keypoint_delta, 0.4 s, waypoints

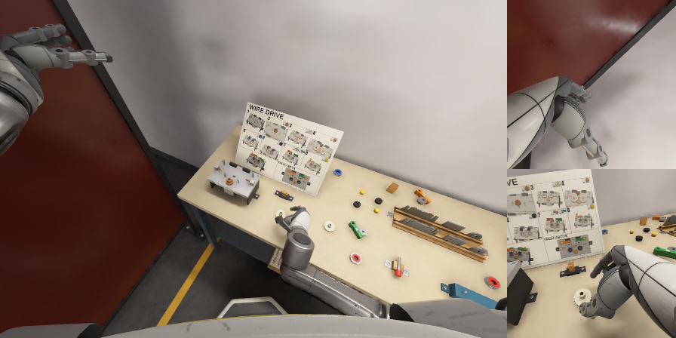R 128 727 352, -38 76 52, 82 2 57, 35, tips 13 15 134, 16 86 136, 7 47 80, -11 44 71. L -315 146 407, 51 10 85, 85 7 -52, 104, tips 9 10 133, 25 -112 135, 6 -113 135, -11 -113 131. Base. Camera 781, 0 78 62, 100 0 0

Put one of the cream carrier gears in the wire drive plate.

R500508500500500501501500500t500500500i500500500m500499500r500500500 L500500500500500500500499500 B500500500
